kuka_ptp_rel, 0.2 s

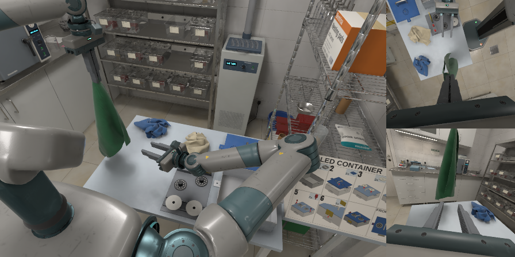R joints 95 37 -123 131 -31 -26 -68, 513 57 209, 33 90 -29, 94 -34 0, 45. L joints 142 37 -118 93 129 -96 127, 553 252 493, -1 1 -100, -99 17 1, 2. Torso joints 764. Base. Camera -52 -285 912, 71 19 -68, 27 -96 2

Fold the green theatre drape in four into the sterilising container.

R: PTP_REL {A1 -1.85, A2 -4.75, A3 0.01, A4 3.10, A5 4.21, A6 -14.02, A7 -2.30}
L: PTP_REL {A1 0.00, A2 -0.08, A3 0.01, A4 -0.01, A5 0.02, A6 0.00, A7 0.05}
L: GRIP(2.8)
